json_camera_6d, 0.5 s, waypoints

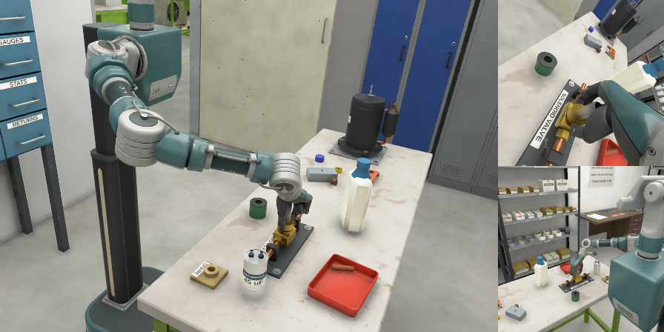R 98 147 1083, -8 89 44, 45 -36 82, 37, tips 14 21 124, 24 73 125, 6 73 125, -10 41 60, -21 40 54. Base. Camera 1525, 7 -89 -44
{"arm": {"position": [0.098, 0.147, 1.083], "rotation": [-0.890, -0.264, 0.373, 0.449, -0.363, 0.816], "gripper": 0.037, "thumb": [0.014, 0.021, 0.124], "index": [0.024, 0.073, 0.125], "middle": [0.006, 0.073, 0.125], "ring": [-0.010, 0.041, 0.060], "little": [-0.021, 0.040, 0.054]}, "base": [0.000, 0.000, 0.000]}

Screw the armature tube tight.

{"arm": {"position": [0.098, 0.146, 1.084], "rotation": [-0.362, -0.448, 0.818, 0.929, -0.102, 0.355], "gripper": 0.021, "thumb": [0.017, 0.040, 0.120], "index": [0.023, 0.064, 0.124], "middle": [0.006, 0.063, 0.123], "ring": [-0.011, 0.042, 0.056], "little": [-0.021, 0.041, 0.051]}, "base": [0.000, 0.000, 0.000]}
